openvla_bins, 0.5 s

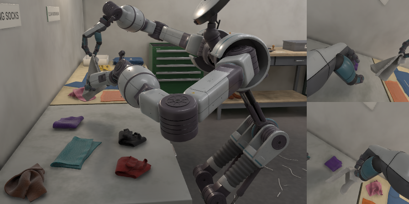R -334 -271 1591, 0 95 30, -99 4 -12, 2, tips 22 50 152, 30 72 154, 6 72 154. L -259 -85 1416, -13 21 97, 97 -15 16, 52, tips 22 -22 153, 30 -94 154, 6 -94 155. Base. Camera 1394, 1 -95 -30

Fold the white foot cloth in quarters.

128 128 128 128 128 128 0 128 128 128 128 128 128 128 128 128 118 114 183 159 114 126 111 128 128 128 128 128 128 128 128 128 128 128 128
